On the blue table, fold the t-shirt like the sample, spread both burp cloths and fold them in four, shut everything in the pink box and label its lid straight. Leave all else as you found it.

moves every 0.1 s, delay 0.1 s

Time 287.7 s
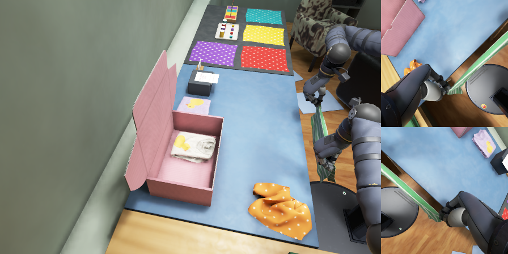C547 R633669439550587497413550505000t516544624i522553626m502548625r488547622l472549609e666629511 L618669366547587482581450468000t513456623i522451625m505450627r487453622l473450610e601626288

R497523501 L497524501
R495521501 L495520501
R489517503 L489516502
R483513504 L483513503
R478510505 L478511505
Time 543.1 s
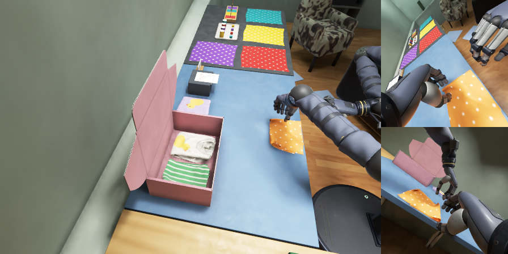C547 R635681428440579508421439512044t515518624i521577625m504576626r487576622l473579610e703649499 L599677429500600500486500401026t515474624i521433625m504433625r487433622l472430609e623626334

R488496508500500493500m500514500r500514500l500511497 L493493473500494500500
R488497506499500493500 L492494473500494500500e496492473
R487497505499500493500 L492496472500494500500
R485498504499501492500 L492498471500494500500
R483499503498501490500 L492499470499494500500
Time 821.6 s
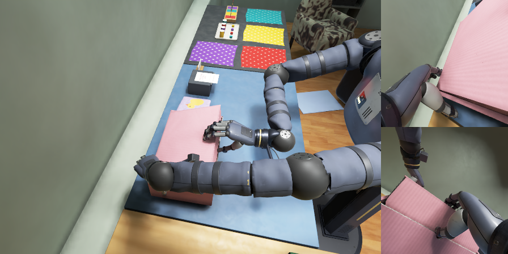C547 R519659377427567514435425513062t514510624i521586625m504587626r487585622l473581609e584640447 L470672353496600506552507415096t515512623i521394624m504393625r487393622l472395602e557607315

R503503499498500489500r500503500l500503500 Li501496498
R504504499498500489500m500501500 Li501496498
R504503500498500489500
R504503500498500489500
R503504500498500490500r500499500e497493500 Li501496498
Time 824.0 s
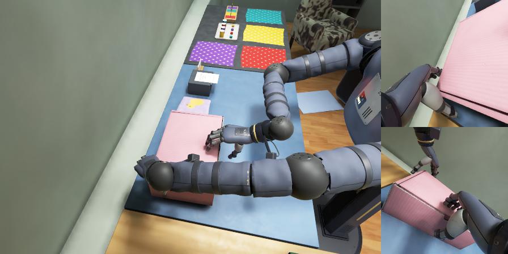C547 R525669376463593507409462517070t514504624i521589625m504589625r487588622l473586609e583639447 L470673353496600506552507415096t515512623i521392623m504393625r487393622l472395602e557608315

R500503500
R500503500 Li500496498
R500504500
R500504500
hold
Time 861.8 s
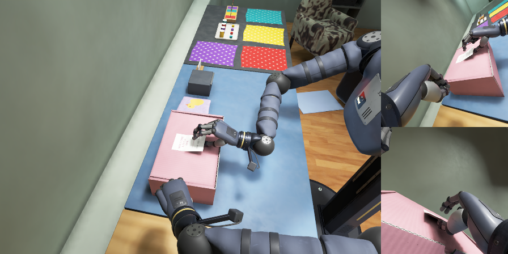C547 R506662385417552518450415516022t515527624i523564625m506565625r490541566l479539559e588649448 L490654327485592537533540415000t514458623i521449626m504450625r487449622l472447609e577603276

hold
R504499499
R508499499t500501501
R510500498
R510500498 Li500503499
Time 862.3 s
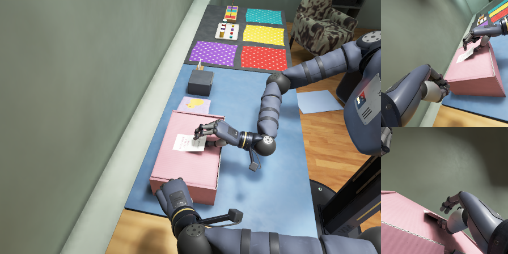C547 R508662384417552517450415516020t515529624i523564625m506565625r490541566l479539559e588649448 L490654327485592537533540415000t514458623i521449626m504450625r487449622l472447609e578603276

R510500498
R510500499
R511499499
R510498499t499499499
R510498499e500499501
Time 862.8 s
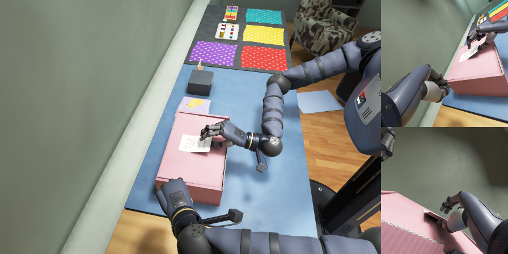C547 R513662384417552518450415516019t515530625i523564625m506565625r490541566l479539559e589651449 L490654327485592537533540415000t514458623i522449626m504450625r487449622l472447609e577603276

R510497499e499498501
R510496499
R510496500
R507497500
Lt501497500i499503499
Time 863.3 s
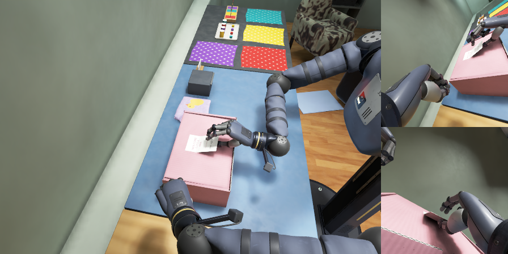C547 R518660383417552518450415516020t514529624i523564625m506565625r490541566l479539559e590651450 L490654327485592537533540415000t514458623i522449626m504450625r487449622l472447609e577603276

Rt500500501
hold
Rt501500500 L500500501t501498499
L501500508
L503500518
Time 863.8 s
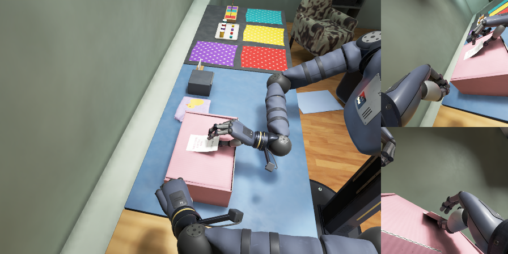C547 R519660383417552518450415516020t514529625i523564625m506565625r490541566l479539559e590651450 L490654327485592537533540415000t515458624i521448626m504450625r487449622l472447609e577603276

L504500524i500503499
L504500525
L504500524
L504500524t500499499
L505501524
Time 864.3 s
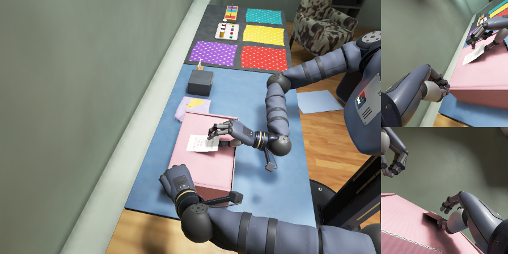C547 R519660383417552518450415516020t515529624i523564625m506565625r490541566l479539559e590651450 L492654339486592537533540415000t515458623i521448626m504450625r487449622l472447609e577602277

L505501524
L505501524
Rt500501500 L505502524t501498500
L505502524
Rt500501501 L505502523
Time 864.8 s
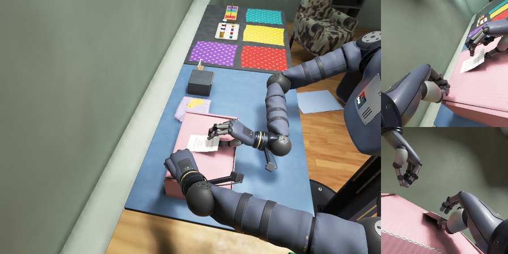C547 R519660383417552518450415516020t515529624i523564625m506565625r490541566l479539559e590651450 L494655352486592537533540415000t514459623i521449626m504450625r487449622l472447609e575601279

Rt500500501 L505502523
L506502523
L506502524
L506502524
L507503525
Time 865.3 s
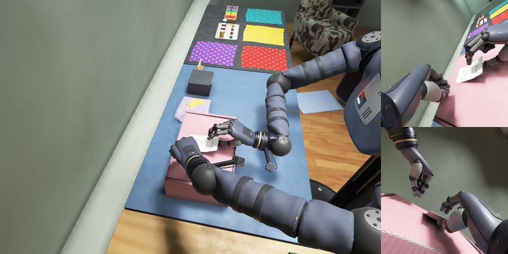C547 R519660383417552518450415516020t515529625i523564625m506565625r490541566l479539559e590651450 L497656365485592537533540415000t515458623i521449626m504450625r487449622l472447609e572600283

Rt500500499 L507504526
L507505526
L507506525
Rt500499500 L506507522
L505509519
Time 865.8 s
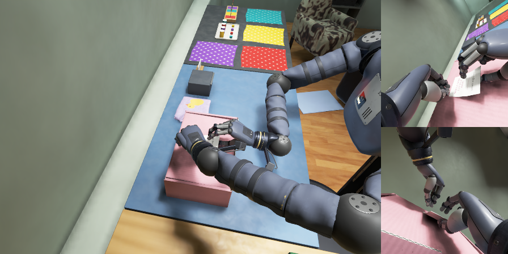C547 R519660383417552518450415516020t515530624i523564625m506565625r490541566l479539559e590651450 L500659379486592537533540415000t515458623i521449626m504450625r487449622l472447609e568599289

L504513514
L504518510
Rt499500500 L502514505
L501506501
Lt501490496i499508497m500503499
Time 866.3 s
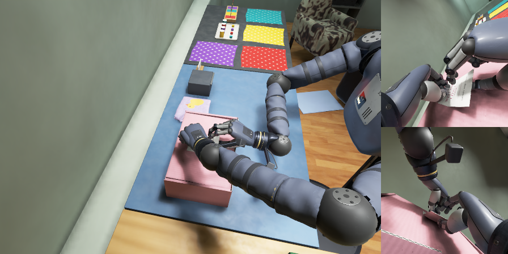C547 R519660383417552518450415516020t515529624i523564625m506565625r490541566l479539559e590651450 L502665386485592537533540415000t515457623i521448626m504450625r487449622l472447609e566603292

Lt503477489i498515493m500507496
Lt505468480i498521489m501510494
Rt501500500 Lt505474485i499518492m501508496
Lt506471482i499521489m500509495
hold
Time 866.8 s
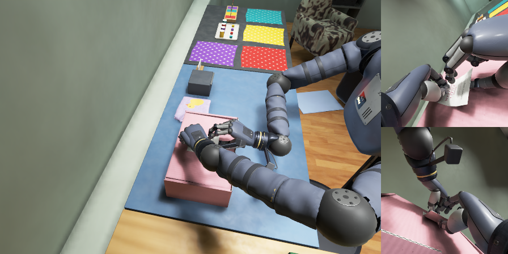C547 R519660383417552518450415516020t514529624i523564625m506565625r490541566l479539559e590651450 L502665385485592537533540415000t514453621i520448626m506450625r487449622l472447609e566603292

Lt506472483i500523489m500510495
Lt506472484
L500501500
L500502500i498522489
L500503501t505475484i499520490m500509495
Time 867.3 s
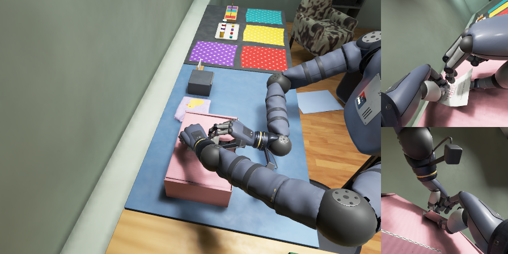C547 R519660383417552518450415516020t515529624i523564625m506565625r490541566l479539559e590651450 L502665385485592537533540415000t514452621i521448626m505450625r487449622l472447609e566603292

Rt500501500 L500504501t503482490i499515493m499506497
L500505500t502490494i500510496m499504499
L500506500t501499498i499505498m499501500
L499506499500500500500t500507501i498499501m499499501
L499507499
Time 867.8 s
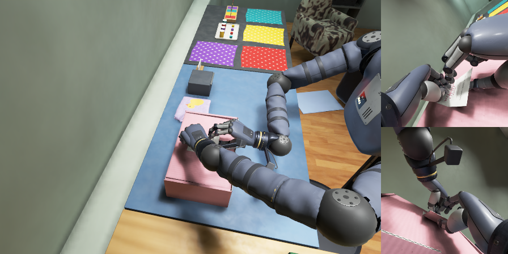C547 R519660383416552518450415516020t516529625i523564625m506565625r490541566l479539559e590651450 L502666386485591538533541415000t514453621i524450625m504451624r487449622l472447609e566604292

Lt500504501
Lt501491497i499508497m500502500
Rt499500499 Lt503478490i497515493m501506498
Lt505470484i497519490m501508496
R501502500
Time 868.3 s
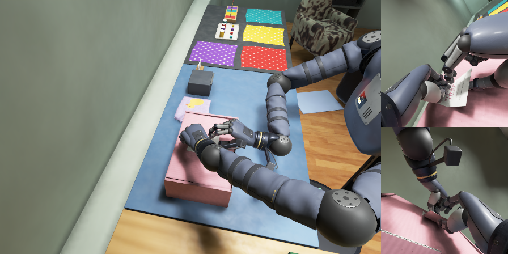C547 R519660383416552518450415516020t516529624i523564625m506565625r490541566l479539559e590651450 L503666386484591538533541415000t514453620i523451625m503451624r487449622l472447609e566604292

R502503500 Li498518491
R502504499t500500501 Li499518491m503509496
R502504499
R503503499 Lt508475485i499519490
R503502500 Lt506478487i499517492
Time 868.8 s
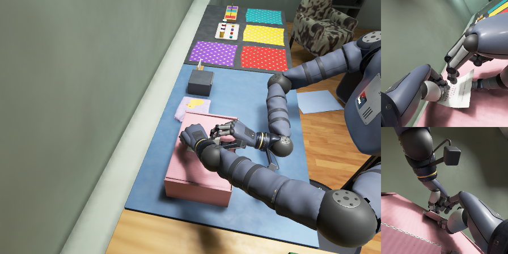C547 R521661383416552518450415516020t515529624i523564625m506565625r490541566l479539559e590652450 L502666386484591538533541415000t512450620i521452625m503450624r487449622l472447609e566604292

R503501500 Lt504485491i500512495m501507498
R502501499 Lt503493495i501507497m501504499
R503501499 Lt500501499i499501499m500502500
R503501499 Lt499511503i498494502m500500501
R503501499 Lt498510503i499495502
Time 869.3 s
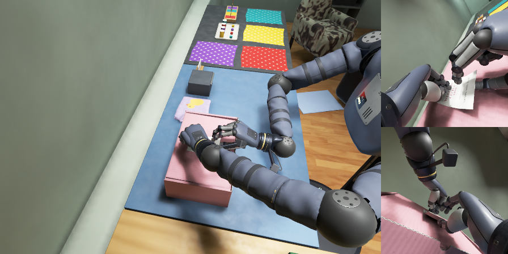C547 R523661382416552518450415516020t515529625i523564625m506565625r490541566l479539559e591653450 L502666386484591538533541415000t515448618i524454624m503450624r487449622l472447609e566604292

R503501499
R503500499 Li501497501
R503500499
R504501500 Lt498509502i502496501
R504501499
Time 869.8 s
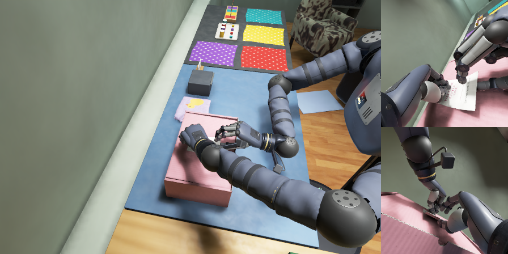C547 R525661382416552518450415516020t515529625i523564625m506565625r490541566l479539559e591653450 L502666386484591538533541415000t514450618i523452625m503450624r487449622l472447609e566604292

R504501499 Li502496502
R503500499 Lt497509502
R502500499 L500506499
R500501500 Li499501499
Re498497500 Lt498502501i498501500
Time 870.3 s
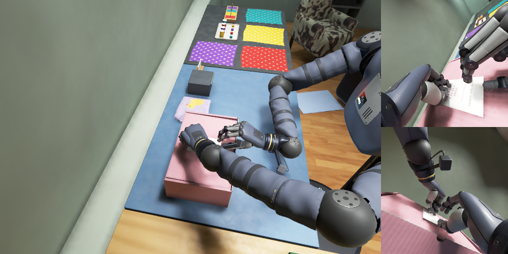C547 R528661382416552518450415516020t515529625i523564625m506565625r490541566l479539559e592654449 L502666386484591538533541415000t513458619i525448626m503451624r487449622l472447609e566604292

Lt501489497i497507497m501503499
Lt503476490i497514494m501507497
Lt505470485i497518491m501509496
Li496514493
R498501500 Lt504481490i497510495m502509496
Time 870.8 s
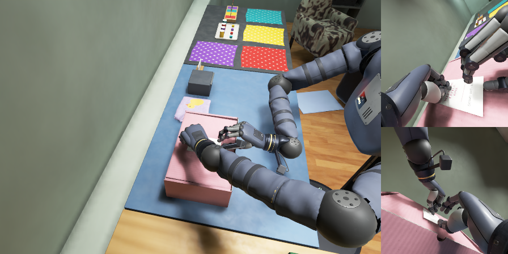C547 R528661381416552518450415516020t515529625i523564625m506565625r490541566l479539559e591653449 L502666386484591538533541415000t514447616i523457623m502450624r487449622l472447609e566604292

R497501500 Li500513493
hold
Lt507483490i501513493
Lt505488495i501509495m503508497
Lt504496500i501505497m503505498
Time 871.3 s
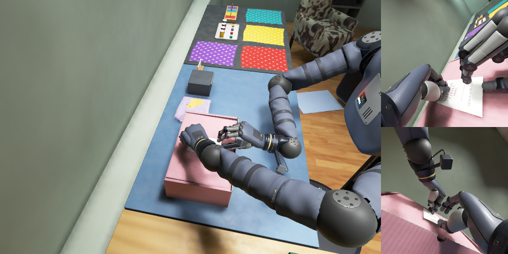C547 R527661382416552518450415516020t515529625i523564625m506565625r490541566l479539559e591653449 L503666386484591538533541415000t512444616i520456623m502450624r487449622l472447609e566604292

R503500500500500499500 L498504499t503503503i503500498m502503499
R510498499500499497500 L499501501t501511507i504495501m502502500
R516497497501499496500e507509501 L501497501t499515508i501494501m500501500
R519497496501499496500e511516499 L504493500t498515507i501495502
R519497496501498496500e513517498 L508491497t498515505
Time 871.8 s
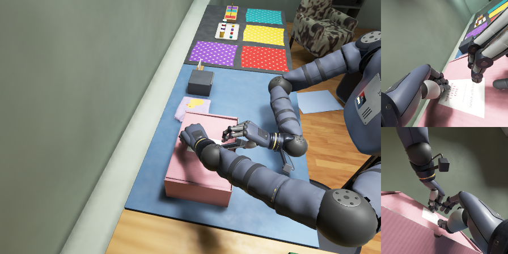C547 R532660381419556517446417514020t515529625i523564625m506565625r490541566l479539559e592655450 L503665386485591537533540415000t514443619i523453622m503448626r487449622l472447609e566603292

R517497496501498496500e511514498 L512493496i502497501m501502499
R516499496500499496500e509511497 L515497496t498515504i502497501
R515500496500499496500e510513496 L516501495t497515505
R514501497500499496500e511513496 L513503496i502496502
R514503497500499496500e511512495 L509505498t496514505
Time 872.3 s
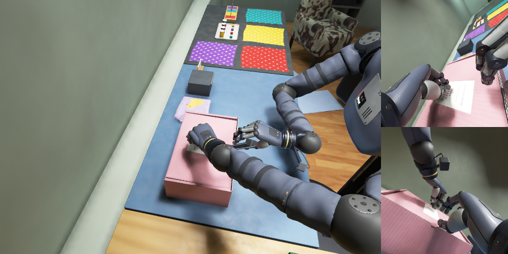C547 R541660379423562515440421512020t515529625i523564625m506565625r490541566l479539559e598663448 L510663383485591538533541415000t514445618i524453622m503449626r487449622l473447609e569599288

R513507496500500496500e514515494 L505506499i502496502
R512512496499500496500e516516493 L502506500
R510515496499500496500 L500505500t495514504
R508516497499500495500 L500504500i502497502
R505517498499500495500 L500503500
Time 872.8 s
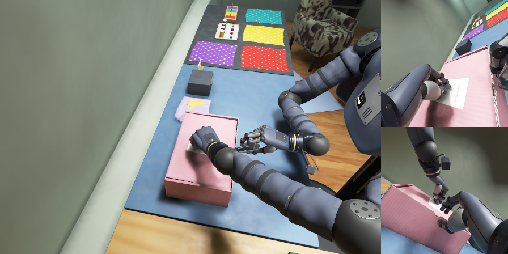C547 R548665377428568514433426513020t515529625i523564625m506565625r490541566l479539559e605670445 L511666383485591538533541415000t514446619i525452623m503450626r487449622l472447609e570601286

R501517499499500496500 L500504500
R499517500500500497500 L500505500
R499517500500500497500
R498518500499500497500
R497519500499500497500
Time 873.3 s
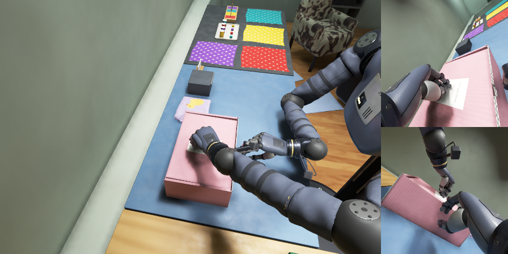C547 R549675376433573513429431514020t515529625i523564625m506565625r490541566l479539559e609673445 L511666383484591538533541415000t515447619i526451624m503450625r487449622l472447609e569601286

R497515500e502501502
R499508501500500499500e499499502
Li501498501
hold
hold
hold
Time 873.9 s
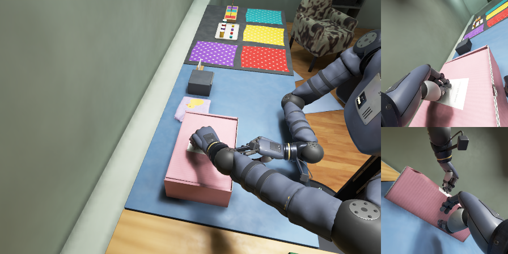C547 R548680376434574513427433514020t515529625i523564625m506565625r490541566l479539559e610674446 L511666383484591538533541415000t515449619i527449625m504450625r487449622l472447609e569601286

hold
R499499499
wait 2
R500501500
hold
Lm500500501
L500501499
L501497499i499500500
L503494499
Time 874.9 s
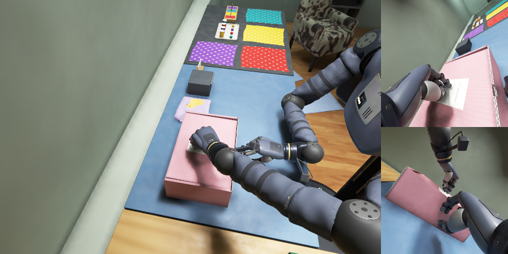C547 R548680376434574513427433514020t515529625i523564625m506565625r490541566l479539559e610674446 L511666383484591538533541415000t515450620i527449625m503451626r487449622l472447609e570601286

L506491499i499500499
L511493498t495509502
L515496497
L516500497
L515503498
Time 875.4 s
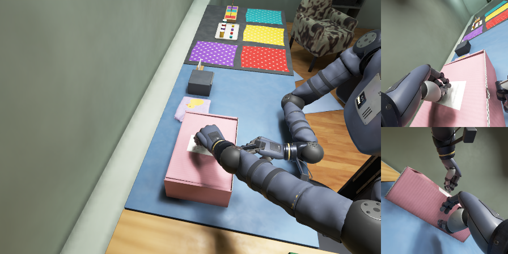C547 R548680376434574513427433514020t515529625i523564625m506565625r490541566l479539559e610674446 L516663382485591538533540415000t515451620i526449624m504452625r487449622l472447609e572597284

L511505498
L507505499
L504506500
L501505500
L500504500
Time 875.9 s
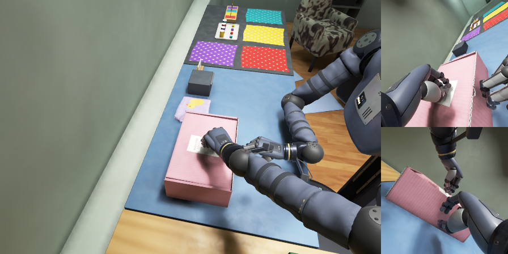C547 R548680376434574513427433514020t515529625i523564625m506565625r490541566l479539559e610674446 L521665381485591538533540415000t515451619i526449624m504452625r487449622l472447609e573598281

L500504500
L500504500
Lm499498501
L500505500
hold
hold
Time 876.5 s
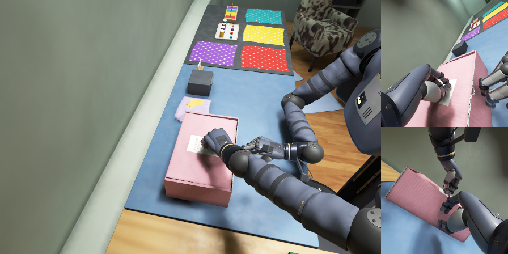C547 R548680376434574513427433514020t515529625i523564625m506565625r490541566l479539559e610674446 L521666381484591538533541415000t514452619i526449624m503452625r487449622l472447609e573599281

Li500501500
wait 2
R498500500 L500500499t495512504i500498501m499494502r500497501l499497501
R497500500 L500494499t495528506i501479504m497477505r499482504l496484503
R496500501 L499486499t494548505i500458503m498454504r498459503l497462499
R496499501 L500481497t497549499i500452498m501454500r499451498l498457493
R496499501 L500478492t501541494i498466495m502470497r502465496l502472493
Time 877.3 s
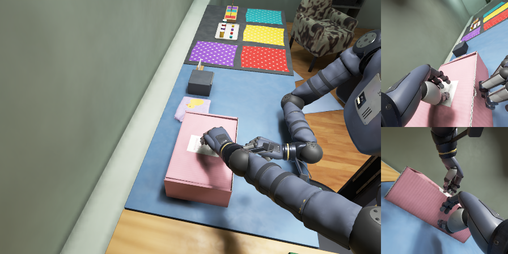C547 R547680376435574513427433514020t515529625i523564625m506565625r490541566l479539559e610674446 L521663381485591538533541415033t509476626i527428629m500428630r486429626l468428612e574596281

R495500501 L499476487t505523494i497483496m503483496r502483496l502487494
R494500501 L499478481t504507498i497494498l503493496
R494500502 L500480477t503499501i497499500
R494500501 L500484472m500499499
R493500500m500501501 L500488469t501498501
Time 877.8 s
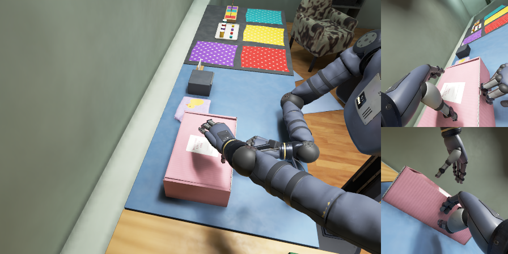C547 R544680377434574513427433514020t515529625i523564625m506564625r490541566l479539559e609673446 L521651373485591538533541415096t513515622i523393624m504393626r487393622l472397603e580589276

R493500500 L500491466
R493500501 L501493465t501499500i499500500e522514478
R493500501 L502496465e522522478
R493500500 L502498465e523520480
R493500500 L502499466t501500500
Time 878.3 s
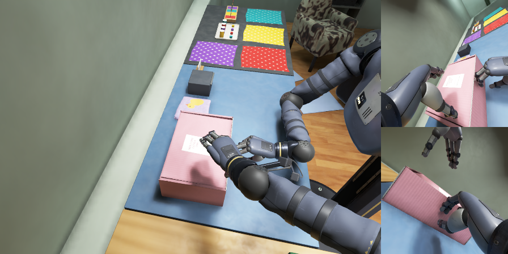C547 R541680377434574513427433514020t515529625i523564625m506564626r490541566l479539559e608672446 L521647354485591538533541415096t514512623i522394624m503393625r487393622l472395602e592594264

R493500501 L502499467i500501500
R493500501 L503499468
R493500501 L503500469
R493500500 L503500471
R493500500 L503500474
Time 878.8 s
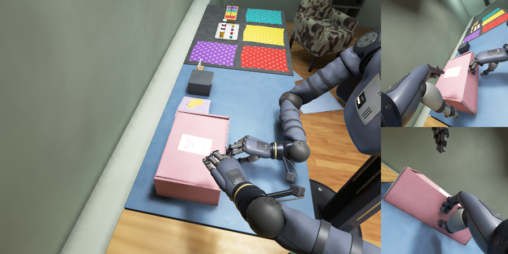C547 R537680377434574513427433514020t515529625i523564625m506564625r490541566l479539559e607671445 L523646336485591538533541415096t515512623i521395624m503393625r487393622l472395602e603601257

R493500501 L503500477
R493500501e496496501 L503500479
R493500501e496495501 L502500481
R493500500m501502500 L502500483
R493500500 L502500486
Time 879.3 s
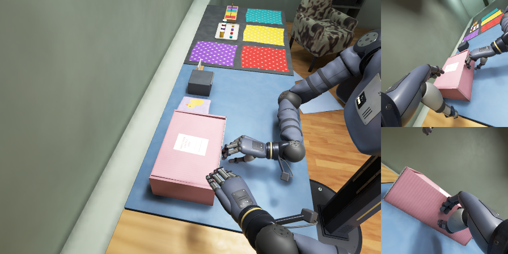C547 R533680377434574513427433514020t515529625i523564625m506564625r490541566l479539559e605670445 L525646323485591538533541415096t515512623i521395624m503393625r487393622l472395602e609604254

R494500500 L501500489
R495500501m500501500e495496501 L501500492
R496500501e493494502 L501500495
R497500501 L501500498
hold
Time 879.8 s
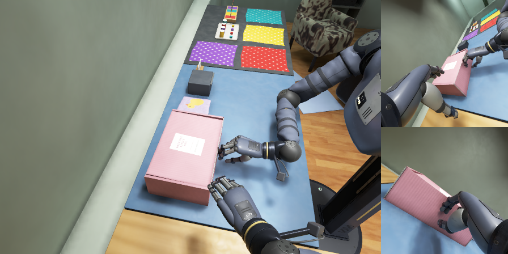C547 R530680377434574513427433514020t515529625i523564625m507565625r490541566l479539559e603668445 L525646318485591538533541415096t515512623i521395624m503393625r487393622l472395602e612605253

Rm499501500
L500500500
hold
Rm500501501
hold
hold
hold
R500500501
hold
hold
Rm501500500
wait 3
Rm499500500
Ri500501500
R506499499t500491500i500509500m499510500
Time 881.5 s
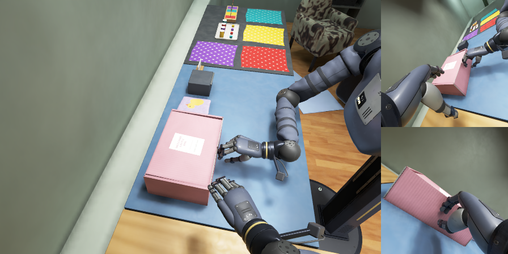C547 R530680378434574513427433514020t515529625i523564625m507565625r490541566l479539559e603668446 L526646318485591538533540415096t515512623i521395624m503393625r487393622l472395602e612605253

R515497497t500483499i500518500m499520499
R521495496t500476499i500524500m500524499
R520494497500500499500t500474500i500525500m500524500
R518493500499500498500t501476499i500522499m501523500
R516492504499500497500t500483498i500513499e501500505
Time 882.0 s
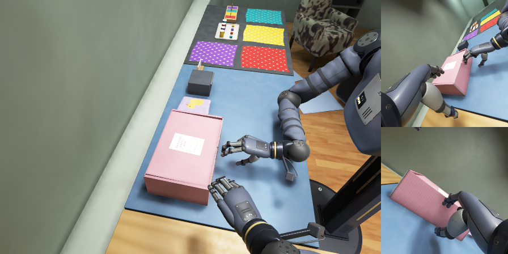C547 R537678376435575513427434514071t515505625i524590626m506591625r490541566l479539559e605670445 L526646318485591538533540415096t515512623i521395624m503393625r487393622l472395602e612605253

R516492508499500496500
R516491511500500496500i500504499
R517490514500500497500t500499500
R516490517499500497500i500502500
R515491519499500496500
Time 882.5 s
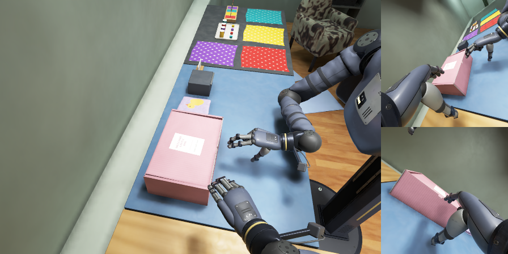C547 R547673381439579512423438514096t515488623i524605624m507606625r490541566l479539559e606670450 L526646318485591538533540415096t515512623i521395624m503393625r487393622l472395602e612605253

R513491519499500496500e502499515
R512491519500500496500e501498515
R510491519500500496500e502498515
R508492519499500496500e503499515
R507492519499499496500
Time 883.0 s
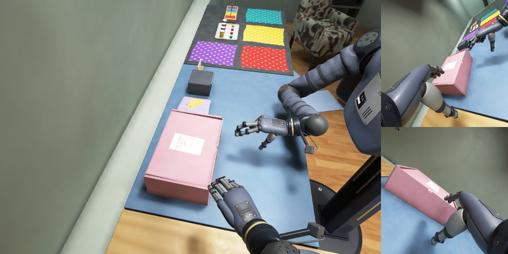C547 R554668391445583510418444515096t515488623i524606624m507606625r490541566l479539559e608670458 L526646318485591538533540415096t515512623i521395624m503393625r487393622l472395602e612605253

R507492519500498495500
R507492519499498495500
R506492520499498495500
R506493520499498494500
R506493521500498494500e503494519
